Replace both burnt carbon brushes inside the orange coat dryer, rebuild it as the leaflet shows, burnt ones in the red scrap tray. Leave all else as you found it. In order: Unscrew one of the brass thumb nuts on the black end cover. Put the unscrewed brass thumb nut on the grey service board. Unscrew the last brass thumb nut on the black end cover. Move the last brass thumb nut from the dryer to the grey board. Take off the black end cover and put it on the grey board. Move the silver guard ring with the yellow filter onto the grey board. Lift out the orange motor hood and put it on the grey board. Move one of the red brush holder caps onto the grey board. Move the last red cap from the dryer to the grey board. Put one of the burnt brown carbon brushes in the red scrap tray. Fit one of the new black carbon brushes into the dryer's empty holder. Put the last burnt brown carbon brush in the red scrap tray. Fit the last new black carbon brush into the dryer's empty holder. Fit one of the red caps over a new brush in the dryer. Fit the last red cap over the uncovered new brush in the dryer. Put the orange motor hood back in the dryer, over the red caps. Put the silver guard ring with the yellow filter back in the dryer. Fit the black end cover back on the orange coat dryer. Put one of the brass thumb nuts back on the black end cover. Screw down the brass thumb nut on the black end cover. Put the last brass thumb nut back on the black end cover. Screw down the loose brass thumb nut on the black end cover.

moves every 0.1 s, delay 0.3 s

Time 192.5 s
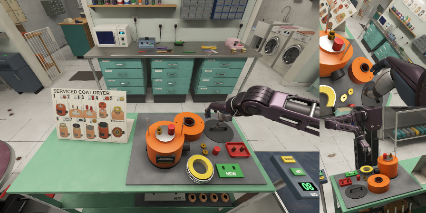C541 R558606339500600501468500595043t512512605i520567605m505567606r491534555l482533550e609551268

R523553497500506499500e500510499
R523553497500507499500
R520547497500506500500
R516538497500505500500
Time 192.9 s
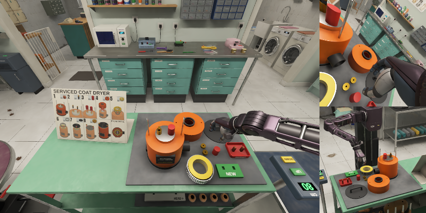C541 R567627338501600500477500597043t512512605i520567605m505567606r491534555l482533550e610556266

R510525498
R505512498
hold
hold
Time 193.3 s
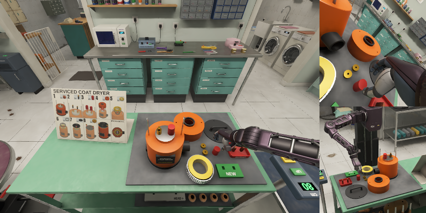C541 R573640337501600500482500598043t512512605i520567605m505567606r491534555l482533550e609561267

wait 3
R499499501
hold
R499499501
hold
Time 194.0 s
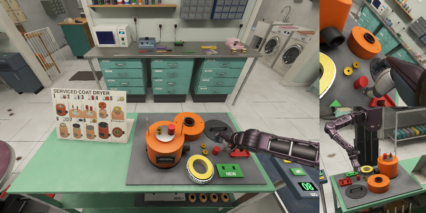C541 R574641337501600500482500598043t512512605i520567605m505567606r491534555l482533550e609561267

hold
hold
R498511500500501500500
R498521500500501501500
R498526500
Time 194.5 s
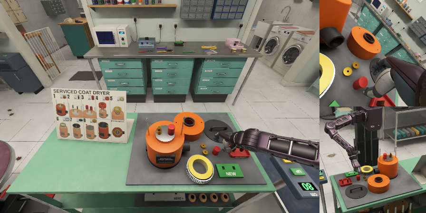C541 R574641338501600500482500598043t512512605i520567605m505567606r491534555l482533550e609561268

R499521500t500505500i500495500m500494500
R498514499
R499507499t500505500i500495500m500494500
R499502500t500505500i500495500m500494500
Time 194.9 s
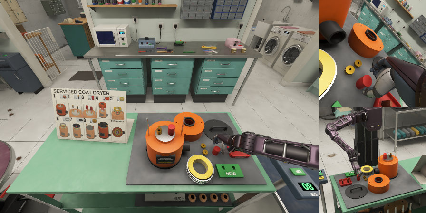C541 R573649338500600500483500599043t512512605i520567605m505567606r491534555l482533550e608565271

Rt500505500i500495500m500494500
Rt500505500i500494500m500494500
Rt500502500i500494500m500498500
Rt500500499i500496500m500499499
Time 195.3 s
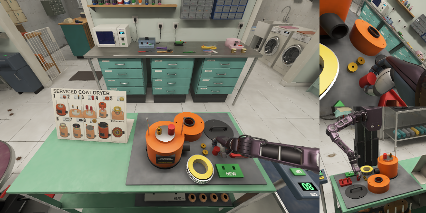C541 R573652338500600500483500599027t512519605i520559606m505558606r491534555l482533550e607566271

Rt501510498i500496499m500494498l501500500
Rt502519495i499494498m500491497r500500497l501500498
Rt502519495i499494498m500492497
Ri499492497m500491496l501500498
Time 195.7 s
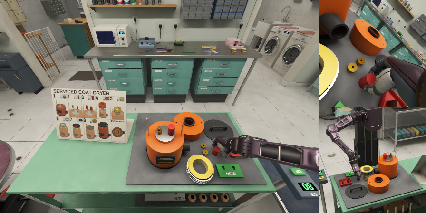C541 R573652338500600500483500599025t512518605i520556606m505556606r491534555l482533550e607566271

R499491499r500500498l501500498
R498476500r500500498
R495461501t501518495i499491498r500500498l500500498
R489450502500499501500e507479490
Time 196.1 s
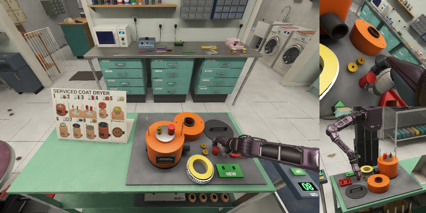C541 R573651338500600500483500599022t513521604i520556605m505555605r491534553l483533547e607565271

R484446503500498502500t502520494m499490496r500500498l500500498
R479444505500497503500t502522493i498490497m499489496r500500498
R478445505500497504500t503524492i498489496m499488495r500501498l500501498
R478445506500497504500r500501498
